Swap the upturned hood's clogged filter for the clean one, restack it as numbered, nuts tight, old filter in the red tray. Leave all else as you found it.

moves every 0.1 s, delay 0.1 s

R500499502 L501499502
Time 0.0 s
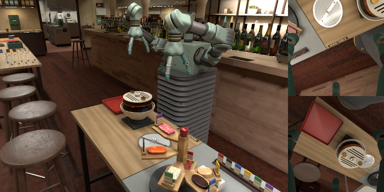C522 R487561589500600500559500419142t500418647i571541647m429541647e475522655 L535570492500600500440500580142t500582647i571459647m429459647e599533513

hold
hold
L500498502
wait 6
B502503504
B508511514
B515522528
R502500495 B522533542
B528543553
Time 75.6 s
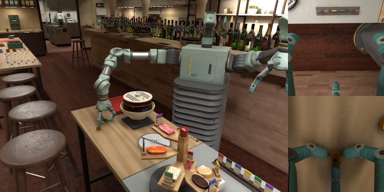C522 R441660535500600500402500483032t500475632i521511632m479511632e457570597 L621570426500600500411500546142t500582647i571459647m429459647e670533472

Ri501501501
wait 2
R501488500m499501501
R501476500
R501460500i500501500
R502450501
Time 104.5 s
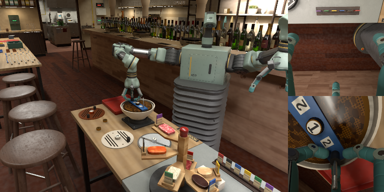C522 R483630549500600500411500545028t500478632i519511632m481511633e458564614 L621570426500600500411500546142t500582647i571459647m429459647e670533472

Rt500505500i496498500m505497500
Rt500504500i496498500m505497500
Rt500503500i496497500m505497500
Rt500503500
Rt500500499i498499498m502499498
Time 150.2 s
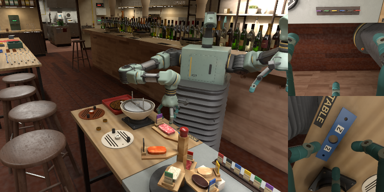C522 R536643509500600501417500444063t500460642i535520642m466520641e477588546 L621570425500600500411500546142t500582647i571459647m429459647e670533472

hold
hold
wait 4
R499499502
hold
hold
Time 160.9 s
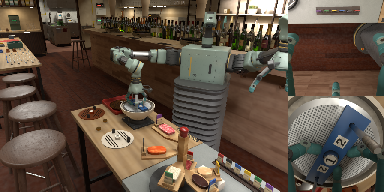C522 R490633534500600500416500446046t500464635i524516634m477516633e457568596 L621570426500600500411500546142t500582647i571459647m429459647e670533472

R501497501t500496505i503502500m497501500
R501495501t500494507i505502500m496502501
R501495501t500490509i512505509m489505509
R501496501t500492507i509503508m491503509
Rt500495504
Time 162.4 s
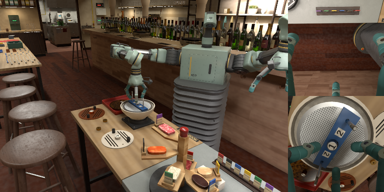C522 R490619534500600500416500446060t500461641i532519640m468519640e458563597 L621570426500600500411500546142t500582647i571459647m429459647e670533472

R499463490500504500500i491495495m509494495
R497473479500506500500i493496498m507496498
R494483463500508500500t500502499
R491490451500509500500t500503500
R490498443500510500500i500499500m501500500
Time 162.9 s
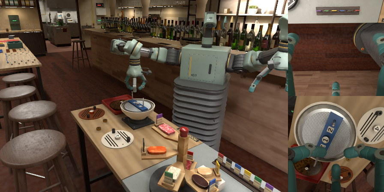C522 R488606526500600500412500452033t500473633i520512633m480512633e459555591 L621570426500600500411500546142t500582647i571459647m429459647e670533472

R490505440500511500500t500501498i496498498m504498498
R490513440500512501500t500503500i499500500m500499500
R490520441499513501500t500502499i497499499m503498499
R490528445499512501500t500505498i495497497m505497497
R491535449499512500500t500501501i501500501m499501501
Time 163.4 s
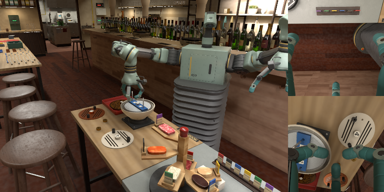C522 R484610500500600501405500468027t500477632i518511632m482510632e464555570 L621570425500600500411500546142t500582647i571459647m429459647e670533472

R492543456499511500500t500500501
R493550463499510500500i504502502m496502502
R495555474499509501500
R497557484499508501500
R499553493499506501500
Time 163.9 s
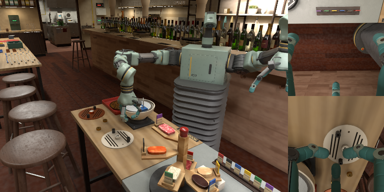C522 R481630482500600501401500483029t500477633i519511632m481511633e471566553 L621570425500600500411500546142t500582647i571459647m429459647e670533472

R499547499
R500537501
R501528502
R501516501500500500500
hold
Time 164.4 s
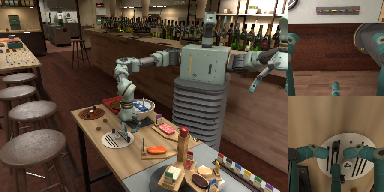C522 R480648481500600500401500487029t500477633i520511632m481511633e472577551 L621570426500600500411500546142t500582647i571459647m429459647e670533472

hold
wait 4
R499498502
hold
hold
hold
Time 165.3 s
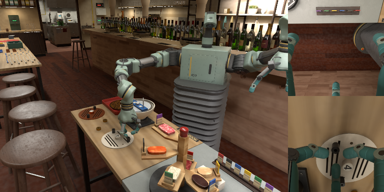C522 R480649481500600500401500487029t500477633i520511632m481511633e472578551 L621570425500600500411500546142t500582647i571459647m429459647e670533472

R501508501
R501517501
R501522501
R500520501
R500514501
R500510502
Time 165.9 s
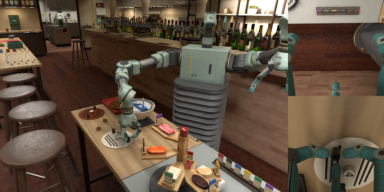C522 R480655481500600500401500487029t500477633i520511632m481511633e473582550 L621570425500600500411500546142t500582647i571459647m429459647e670533472

hold
R500502502
hold
Rt500505500i497498500m504498500
Rt500506500i496498500
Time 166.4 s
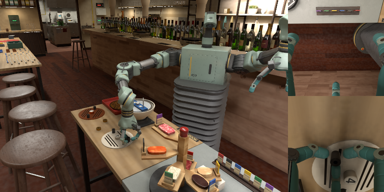C522 R480658481500600500401500487029t500477633i520511632m481511633e473584550 L621570425500600500411500546142t500582647i571459647m429459647e670533472

Rt500506500i496498500m504498500
Rt500504500i496498500m504497500
Rt500503500i496498500m504497500
Rt500503500i496497500m504498500
Rt500501498i498499498m502499498
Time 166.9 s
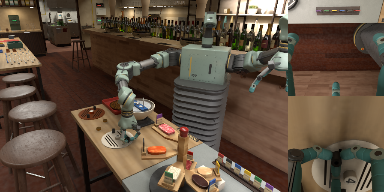C522 R480659481500600500401500487016t500485633i515509633m486508633e473584550 L621570425500600500411500546142t500582647i571459647m429459647e670533472

Rt500503497i495497496m505498496
Rt500505496i493496494m507496494
hold
Rt500504498
Rm506497497
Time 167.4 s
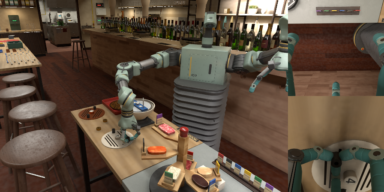C522 R480658481500600500401500487013t500486631i513507631m488507631e473584550 L621570425500600500411500546142t500582647i571459647m429459647e670533472

hold
hold
R500490501
R500481501
R500467501500499500500
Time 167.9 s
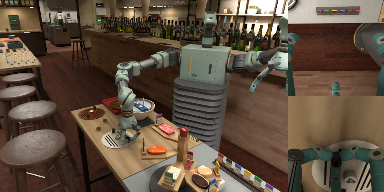C522 R480658481500600500401500487013t500486632i513507631m488507631e473584550 L621570425500600500411500546142t500582647i571459647m429459647e670533472

R501457502500498500500
R503447506500496500500
R505442511500494500500
R509441518500492500500
R512442525500491500500
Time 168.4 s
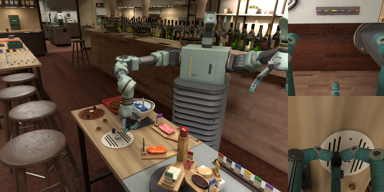C522 R481640482500600500401500483013t500486632i513507631m488507631e471572552 L621570425500600500411500546142t500582647i571459647m429459647e670533472

R515446531500490500500
R517449537500489499500e490474526
R519455542500488499500e490478528
R521459545501488500500e491481529
R523465548501488500500e492482529
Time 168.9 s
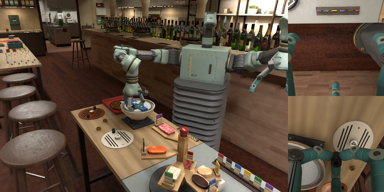C522 R487618495500600499405500468013t500486632i513507631m488507631e466559563 L621570425500600500411500546142t500582647i571459647m429459647e670533472

R524471550501489500500
R524479549500489499500
R522488545500490499500
R517500537501491500500
R513509528501492500500
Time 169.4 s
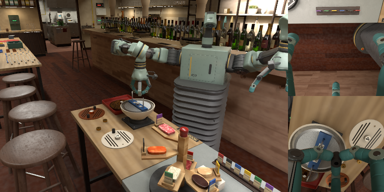C522 R497607516500600499412499453013t500486632i513507631m488507631e462553577 L621570426500600500411500546142t500582647i571459647m429459647e670533472

R508516517501494500500
R504518508
R502513503
R501506501500499499500
hold
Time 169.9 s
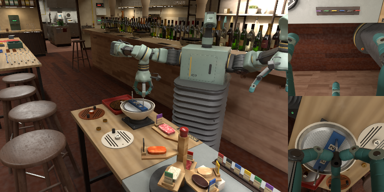C522 R500612523500600500416500446013t500486632i513507631m488507631e461557581 L621570425500600500411500546142t500582647i571459647m429459647e670533472

hold
hold
R499501501
R499503501
R499505501m505496496
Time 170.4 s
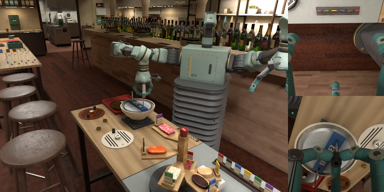C522 R500613523501600500416501445013t500486632i513507631m488507631e460557581 L621570426500600500411500546142t500582647i571459647m429459647e670533472

R500505501
R500506501
R500507501
R500507501
R501507501
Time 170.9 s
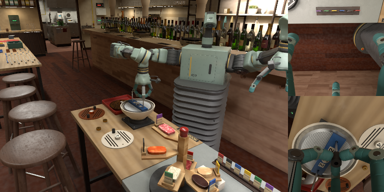C522 R500616523501600500416501445013t500486632i513507631m488506631e460559581 L621570426500600500411500546142t500582647i571459647m429459647e670533472

R501507501
R500507501
hold
R500502501
hold
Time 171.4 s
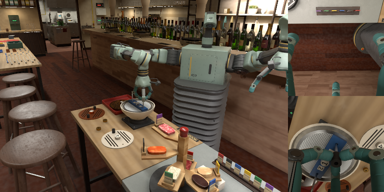C522 R500619523501600500416501445013t500486632i513507631m488506631e460560581 L621570425500600500411500546142t500582647i571459647m429459647e670533472

hold
hold
R500506501
R500514501
R500521501
R500522501
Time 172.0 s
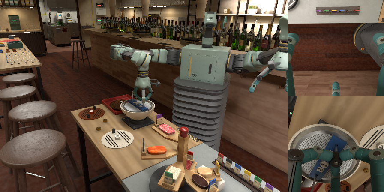C522 R500621523501600500416501445013t500486632i513507631m488506631e460562581 L621570426500600500411500546142t500582647i571459647m429459647e670533472

R500520501
R500516501
R500511501
R500507501t500503498i495497498m504498498
Rt500501499i498499499m501499499
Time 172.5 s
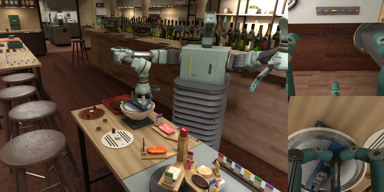C522 R500630523501600500416501445013t500486632i513507631m488506631e459566580 L621570425500600500411500546142t500582647i571459647m429459647e670533472

Rt500499500i501500500m499500500
Rt500498500i502501500m498501500
Rt500497500i503502500m497502500
Rt500496500i504502500m496502500
Rt500494500i505503500m495503500
R501499501t500495501i503502501m496503501
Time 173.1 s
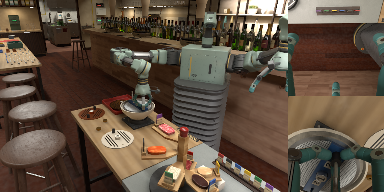C522 R500631523501600500416501445019t500482632i516509631m485508631e459567580 L621570425500600500411500546142t500582647i571459647m429459647e670533472

Rt500497501
Rm499502501
hold
hold
R500487501
R500475501
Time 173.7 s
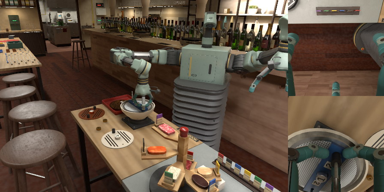C522 R500631523501600500416501445028t500477633i519511632m481511632e459567580 L621570426500600500411500546142t500582647i571459647m429459647e670533472

R500459501
R501450501
R499448500500501501500
R496453499500502501500
R486464494500504500500
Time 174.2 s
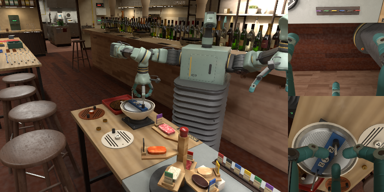C522 R499613523500600500416500446028t500477633i519511632m481511632e460558581 L621570426500600500411500546142t500582647i571459647m429459647e670533472

R474473488500505500500
R459484481500506500500
R449492476500507500500
R443503473500508500500
R442512473500509501500
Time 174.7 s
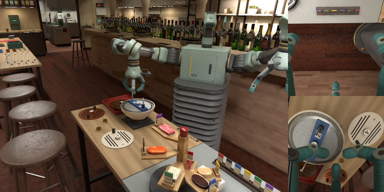C522 R485605515501600500412501453028t500477633i519511632m481511632e461552582 L621570426500600500411500546142t500582647i571459647m429459647e670533472

R444525474500509501500
R450536477500509501500
R458547481499509501500
R467555485499508501500
R478560490499507501500
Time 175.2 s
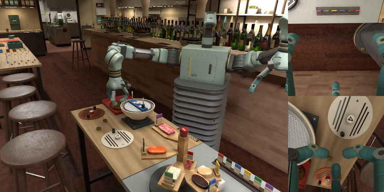C522 R463618504501600500406501465028t500477633i519511632m481511632e462558576 L621570425500600500411500546142t500582647i571459647m429459647e670533472

R487561494500506501500
R494557498
R498551500499503500500
R500540501499501500500
R501530501
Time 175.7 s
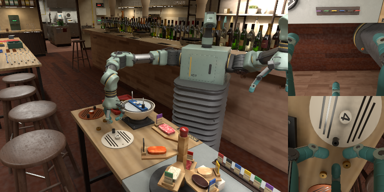C522 R458643502500600501404500472028t500477633i519511632m481511632e462571572 L621570426500600500411500546142t500582647i571459647m429459647e670533472

R501516501
R501507501
hold
R501499501
hold
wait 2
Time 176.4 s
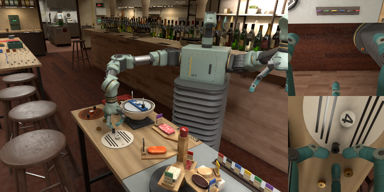C522 R458649502500600500404500472028t500477633i519511632m481511632e462576572 L621570426500600500411500546142t500582647i571459647m429459647e670533472

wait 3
R501508500
R501516500
R502521501
R501519501
R501514501
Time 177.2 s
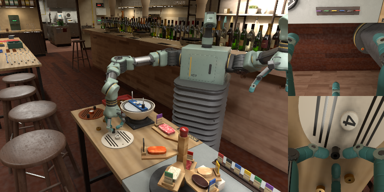C522 R458655502500600500404500472028t500477633i519511632m481511632e462578571 L621570425500600500411500546142t500582647i571459647m429459647e670533472

R500510501
hold
hold
hold
R501499501t500505500i496498500m503498500
Rt500506500m504498500
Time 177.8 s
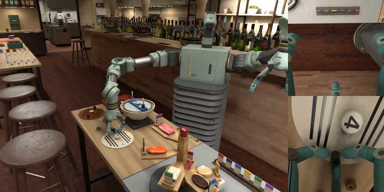C522 R458658502500600500404500472028t500477633i519511632m481511632e462581570 L621570426500600500411500546142t500582647i571459647m429459647e670533472

Ri496498500m504498500
Rt500504500i496498500m504497500
Rt500504500i496498500m504497500
Rt500501500i498499500m502499500
Rt500501498i497498498m503499498
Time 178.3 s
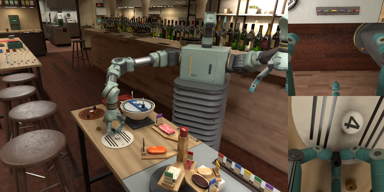C522 R458658502500600500404500472016t500484633i514508633m486508633e462581570 L621570426500600500411500546142t500582647i571459647m429459647e670533472

Rt500503497i495497496m505497496
Rt500505496i492496494m507496494
Ri493496495
Rt500505497i493496496m507496496
Rt500505498
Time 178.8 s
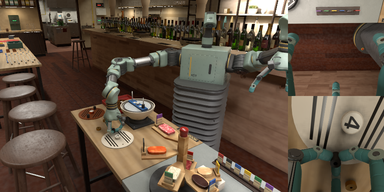C522 R458658502500600500404500472013t500485631i512507631m488507631e462581570 L621570426500600500411500546142t500582647i571459647m429459647e670533472

hold
hold
R500490501
R500480501
R501465501
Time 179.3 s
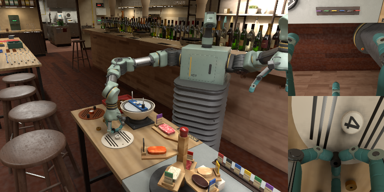C522 R458658502500600500404500472012t500485632i512507632m488507632e462581570 L621570426500600500411500546142t500582647i571459647m429459647e670533472

R501454501
R501444500
R501438501
R501437502
R503438505500501500500
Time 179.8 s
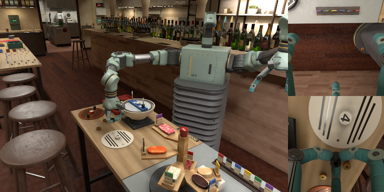C522 R458639502500600500404500472012t500485632i512507632m488507632e461570572 L621570426500600500411500546142t500582647i571459647m429459647e670533472

R507443512
R512448521
R518455533500501500500
R523461543m506495496
R527469551501502500500
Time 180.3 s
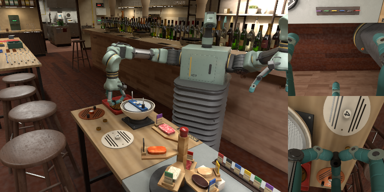C522 R462616508500600499404500473012t500485632i512507632m488507632e461558579 L621570425500600500411500546142t500582647i571459647m429459647e670533472

R529475554
R530482556501502499500
R531488556
R530494555500502499500
R529500552
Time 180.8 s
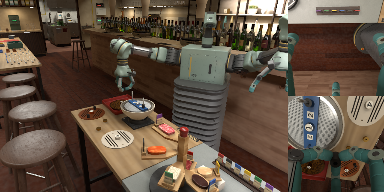C522 R473606530500600500403500475012t500485632i512507632m487507632e459555599 L621570426500600500411500546142t500582647i571459647m429459647e670533472

R524507544501502500500
R519513534i495495496
R512517521
R506518510
R502513504
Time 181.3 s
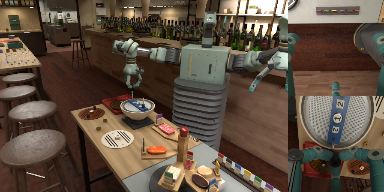C522 R483609548500600500403500477012t500485632i512507632m488507632e459560613 L621570426500600500411500546142t500582647i571459647m429459647e670533472

R501507501
hold
hold
hold
R500500501
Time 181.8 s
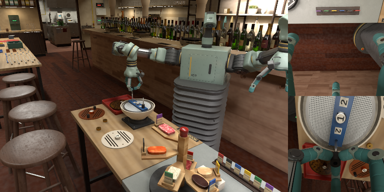C522 R483613548500600500403500477012t500485632i512506632m488507632e459562614 L621570426500600500411500546142t500582647i571459647m429459647e670533472

R500502501
R500504501
R500505501
R500506501
R501507501
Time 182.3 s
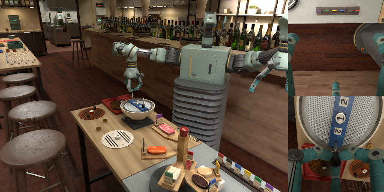C522 R483615548500600500403500477012t500485632i512506632m488507632e459562614 L621570426500600500411500546142t500582647i571459647m429459647e670533472

R501507501
R501507501
R500507501
R501506501
R501504501
